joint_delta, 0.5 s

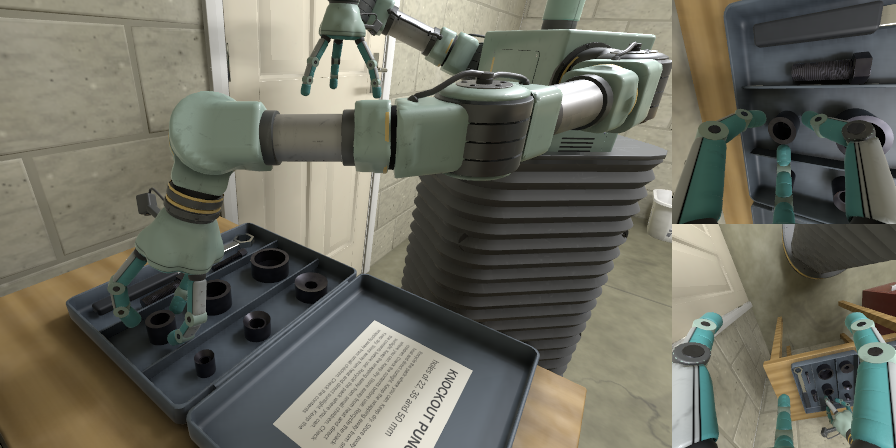R joints 111 19 -83 96 -113 126 126, 450 -43 1028, 0 0 -100, 0 100 0, 142, tips 0 -82 147, 71 41 147, -71 41 147. L joints 84 32 -88 46 -124 81 -115, 720 369 793, 32 7 -94, -27 -95 -16, 47, tips 0 31 147, 28 -16 147, -27 -16 147. Torso joints 248. Camera 574 751 1116, -15 -88 -45, -99 14 5

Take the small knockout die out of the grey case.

R500500500499500500500500 L492491503479504489492501t500500500i500501500m500500500
